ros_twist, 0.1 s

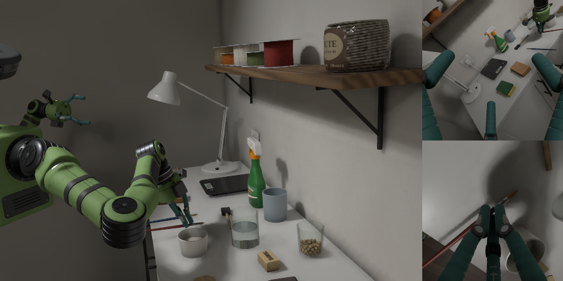R 336 -428 42, 26 -25 -93, 66 -67 36, 8. L 461 121 324, 13 -99 -7, -98 -12 -16, 102. Camera -484 -1079 513, 81 54 -22, 54 -84 -7

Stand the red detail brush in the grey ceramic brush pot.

right_twist: {linear: {x: 0.001, y: -0.001, z: 0.019}, angular: {x: 0.00, y: 0.00, z: 0.00}}
right_gripper: {position: 0.000}
left_twist: {linear: {x: 0.000, y: 0.000, z: 0.000}, angular: {x: 0.00, y: 0.00, z: 0.00}}
left_gripper: {position: 0.102}
